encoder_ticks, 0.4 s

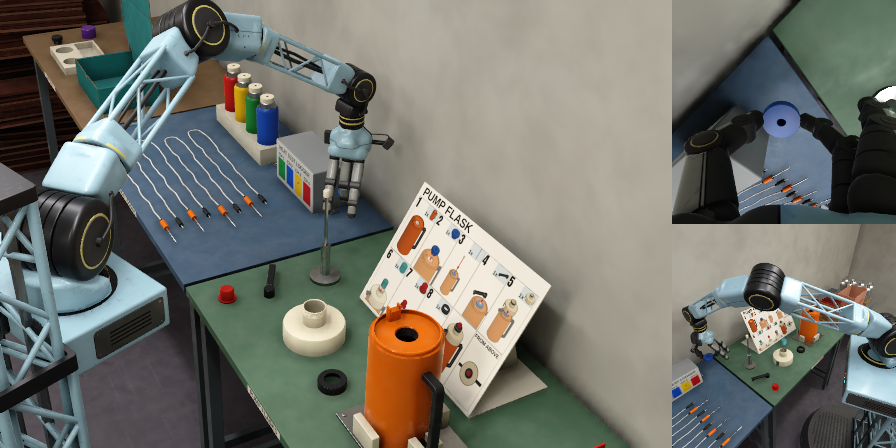R joints -25 65 -35 67 37 59 139, 901 107 848, -1 -1 -100, -88 -47 1, 45, tips 0 -39 175, 30 103 173, 0 29 177, -30 104 173. Torso joints 517. Camera -548 -1133 1957, 63 56 -54, 67 -74 2
1764,2790,1652,2806,2465,2721,3634,45,0,-39,175,30,103,173,0,29,177,-30,104,173,517

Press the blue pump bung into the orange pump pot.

1779,2653,1666,2927,2397,2722,3411,30,0,-15,168,30,97,176,0,-6,164,-30,103,173,517
